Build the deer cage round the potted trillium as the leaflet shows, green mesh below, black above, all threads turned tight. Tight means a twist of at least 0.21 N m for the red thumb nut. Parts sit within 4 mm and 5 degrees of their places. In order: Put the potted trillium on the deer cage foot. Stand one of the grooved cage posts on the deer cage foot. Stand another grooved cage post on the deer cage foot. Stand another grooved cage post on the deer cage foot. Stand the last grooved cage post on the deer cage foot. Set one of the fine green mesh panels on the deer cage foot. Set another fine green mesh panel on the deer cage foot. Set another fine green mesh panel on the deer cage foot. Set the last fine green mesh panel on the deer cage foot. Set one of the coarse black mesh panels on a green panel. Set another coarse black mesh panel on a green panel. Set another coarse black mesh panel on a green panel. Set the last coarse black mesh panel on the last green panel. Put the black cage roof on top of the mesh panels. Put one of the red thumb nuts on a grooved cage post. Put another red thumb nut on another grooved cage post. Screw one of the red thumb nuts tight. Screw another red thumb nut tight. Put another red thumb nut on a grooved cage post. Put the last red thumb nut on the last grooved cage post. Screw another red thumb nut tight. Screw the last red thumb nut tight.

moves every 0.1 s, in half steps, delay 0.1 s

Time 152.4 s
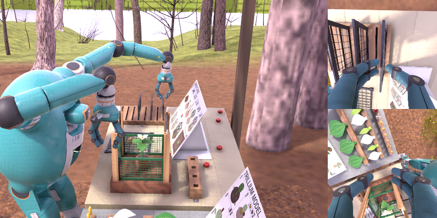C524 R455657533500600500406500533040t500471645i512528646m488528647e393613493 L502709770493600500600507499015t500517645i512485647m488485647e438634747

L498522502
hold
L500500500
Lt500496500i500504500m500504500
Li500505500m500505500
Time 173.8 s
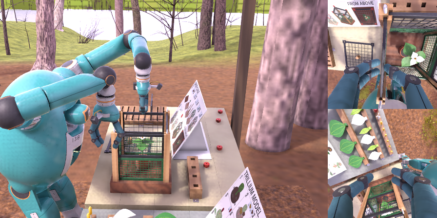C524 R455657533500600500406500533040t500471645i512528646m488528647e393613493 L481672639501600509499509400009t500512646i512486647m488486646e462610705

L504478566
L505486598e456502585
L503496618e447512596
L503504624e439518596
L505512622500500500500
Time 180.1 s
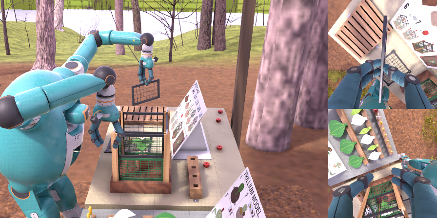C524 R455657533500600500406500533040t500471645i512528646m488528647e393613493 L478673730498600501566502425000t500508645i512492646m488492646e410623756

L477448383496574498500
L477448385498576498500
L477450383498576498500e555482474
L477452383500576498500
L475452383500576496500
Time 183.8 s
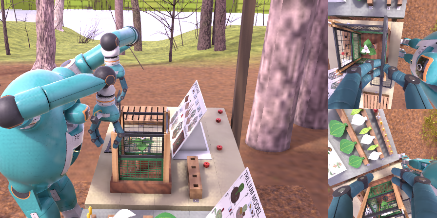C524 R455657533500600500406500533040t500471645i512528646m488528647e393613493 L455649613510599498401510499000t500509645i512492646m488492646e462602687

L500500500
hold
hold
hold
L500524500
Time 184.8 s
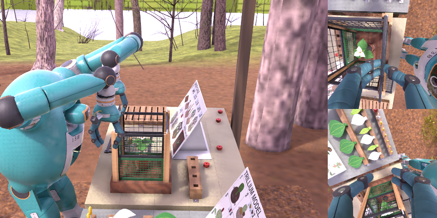C524 R455657533500600500406500533040t500471645i512528646m488528647e393613493 L455668613511599499401511499000t500509645i512492646m488492646e466609685

L500546500500500502500e512522498
L500524500
L500510500
hold
hold
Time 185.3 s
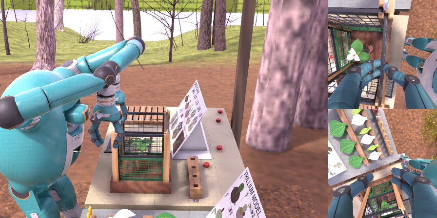C524 R455657533500600500406500533040t500471645i512528646m488528647e393613493 L455676613510599499401510499000t500508645i512492646m488492646e469613685

hold
Lt500482491i500517492m500516492
L500502502t500494498i500506498m500506498
L500500502t500501500i500499500m500499500
L500496500t500502500i500498500m500498500
L500478500t500503500i500497500m500497500
L502458502t500499499i500501499m500501499
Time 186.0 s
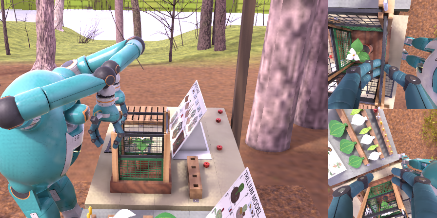C524 R455658533500600500406500533040t500471645i512528646m488528647e393613493 L455676613510599499400510499004t500511645i512490647m488490647e469613685

L508454508t500503500i500496500m500496500
L515460522500502502500t500513500i500487500m500488500
L531460547502504506500t500517500i500483500m500483500
L546462575502506510500t500514500i500486500m500486500
L551482597500506512500e481516599
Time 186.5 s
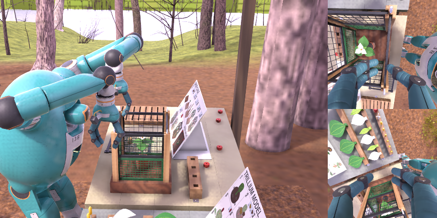C524 R455657533500600500406500533040t500471645i512528646m488528647e393613493 L458665618508600499400508501024t500521645i512480646m488480646e466610692

L547506609500504510500e475524605
L537530609502504506500e471532601
L527550607e465536597
L517558602
L507572598
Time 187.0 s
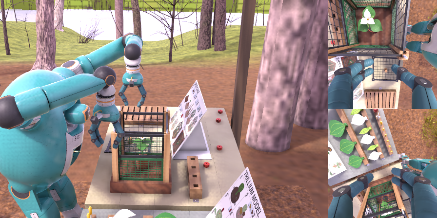C524 R455657533500600500406500533040t500471645i512528646m488528647e393613493 L470668647501600500400501505040t500529645i512472646m488472646e459618720

L498578590500500500500
L492582586
L484586582
L478590579
L472594573
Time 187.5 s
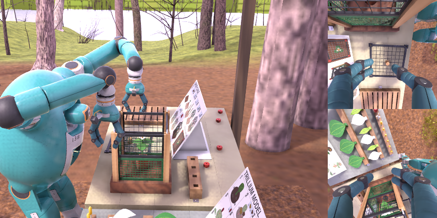C524 R455657533500600500406500533040t500471645i512528646m488528647e393613493 L468690672500600500400500505040t500529645i512472646m488472646e443627742

L468596565
L468594557
L467590547
L479566527e488508508
L490542510
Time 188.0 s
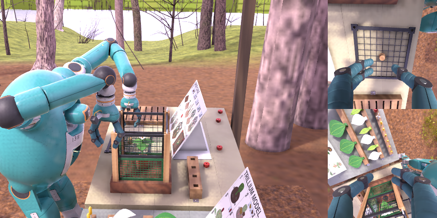C524 R455657533500600500406500533040t500471645i512528646m488528647e393613493 L460717689500600500400500505040t500529645i512472646m488472646e430633752

L498524502
L500514500
L500508500
L500504500
hold
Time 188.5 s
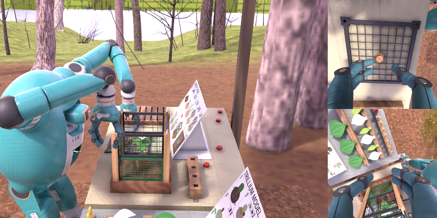C524 R455657533500600500406500533040t500471645i512528646m488528647e393613493 L459724691500600500400500505040t500529645i512472646m488472646e431634752

hold
hold
L504528500
L508556500
L508564500
L504554498
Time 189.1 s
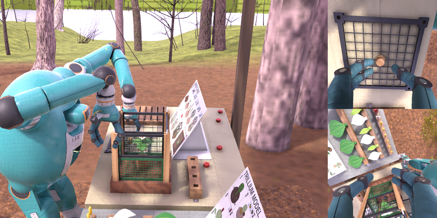C524 R455658533500600500406500533040t500471645i512528646m488528647e393613493 L460732691500600500400500505040t500529645i512472646m488472646e433638751

L500532500
L500510500
hold
Lt500496500i500504500m500503500
Li500505500m500504500
Lt500496500
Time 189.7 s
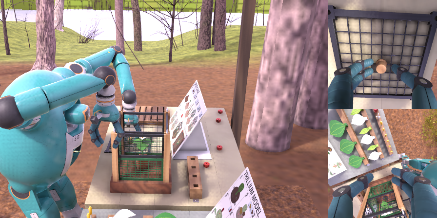C524 R455657533500600500406500533040t500471645i512528646m488528647e393613493 L460737691500600500400500505039t500528645i512473646m488472646e436642750

Lt500496500i500505500m500504500
Lt500496500i500505500m500504500
Lt500496500m500504500
Lt500496500i500505500m500504500
Lt500496500i500505500m500504500
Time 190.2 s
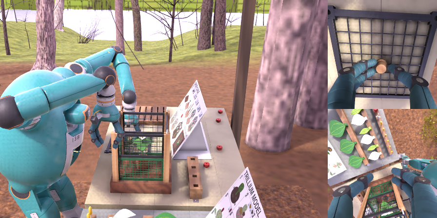C524 R455657533500600500406500533040t500471645i512528646m488528647e393613493 L460737691500600500400500505026t500522645i512480646m488478646e436642750

Lt500496500i500505500m500504500
Lt500496500i500505500m500504500
Lt500496501i500499500m500504501
Lt500496501i500499500m500504501
Lt500501500m500505500
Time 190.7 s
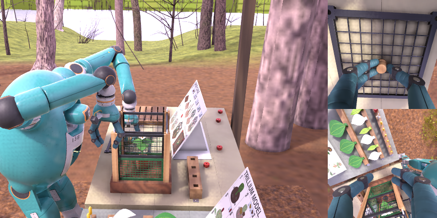C524 R455657533500600500406500533040t500471645i512528646m488528647e393613493 L460737691500600500400500505016t500517645i512484647m488484646e436642750

Lt500495498i500505499m500504499
Lt500486494i500513496m500510496
Lt500481491i500515494m500513494
Lt500483492
Lt500482492i500514495m500513495
Li500514495m500513495
Lt500482492
Li500515494m500514494
L500496500t500481491i500516494
L500480500
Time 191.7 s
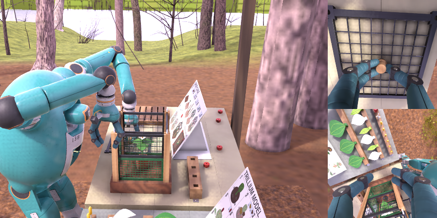C524 R455657533500600500406500533040t500471645i512528646m488528647e393613493 L460737691500600500400500505011t500514645i512485647m488487646e436642750

L502460500t500480490i500517493m500515493
L508448502
L516442502t500479489i500518492m500516493
L528422501t500477488i500520491m500518492
L536400499500498500500
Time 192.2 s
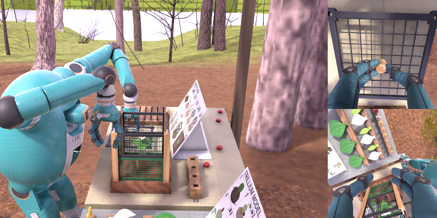C524 R455657533500600500406500533040t500471645i512528646m488528647e393613493 L462727691500600500400500505011t500514645i512485647m488487646e433637751

L538388493
L534386487e502466492
L531384479e512468488
L527386473e521476481
L523388465e531478475
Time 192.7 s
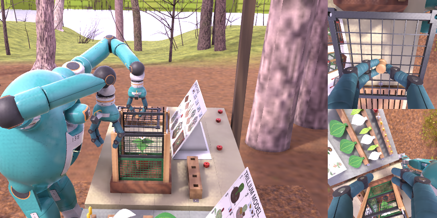C524 R455657533500600500406500533040t500471645i512528646m488528647e393613493 L471697688501600500400501504011t500513645i512485647m488487646e431627750

L521388455500498500500
L516394444
L512400434
L510408424
L508418414500498500500e558464428
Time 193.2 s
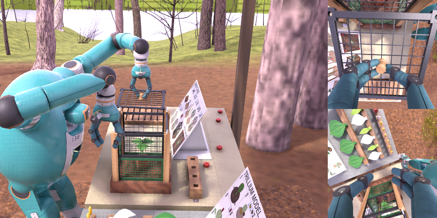C524 R455657533500600500406500533040t500471645i512528646m488528647e393613493 L476667675500600500400500503011t500513645i512485647m488487646e443621740

L505430402e558460414
L503444394e555466406
L503462388500498500500e551472401
L503480384e545476395
L505498382e539486395
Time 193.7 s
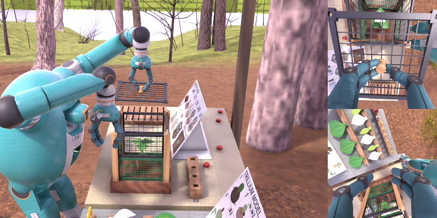C524 R455657533500600500406500533040t500471645i512528646m488528647e393613493 L478649647500600500400500502011t500513645i512485647m488487646e459612716

L507512384e533496395
L509530394e525502403
L509546408500498500500
L506544442
L503534474
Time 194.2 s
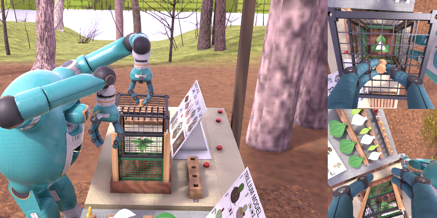C524 R455658533500600500406500533040t500471645i512528646m488528647e393613493 L480655617500600501400500501011t500513645i512485647m488487646e467611688

L502520496
L500512502
L500508502
hold
hold
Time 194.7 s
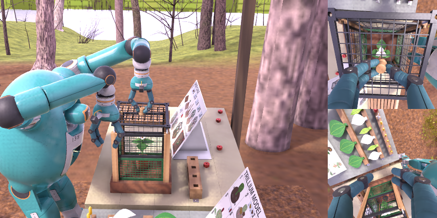C524 R455657533500600500406500533040t500471645i512528646m488528647e393613493 L480661613500600501400500501011t500513645i512485647m488487646e469614685

hold
hold
L498512500496500496500
L498524500494500494500
L498524500
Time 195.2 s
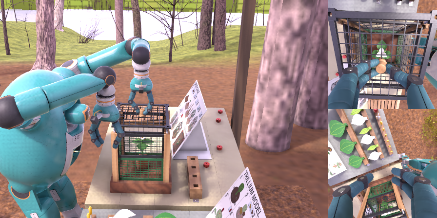C524 R455657533500600500406500533040t500471645i512528646m488528647e393613493 L480662613501600499400501501011t500513645i512485647m488487646e469614686

L498518500
L500512500
L500504500
L500500500
hold
hold
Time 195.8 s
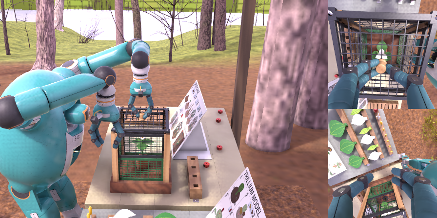C524 R455657533500600500406500533040t500471645i512528646m488528647e393613493 L480667613502600498400502501011t500513645i512485647m488487646e470617688

L500508500
L498516500
L498512500
hold
L500504500500500500500
hold
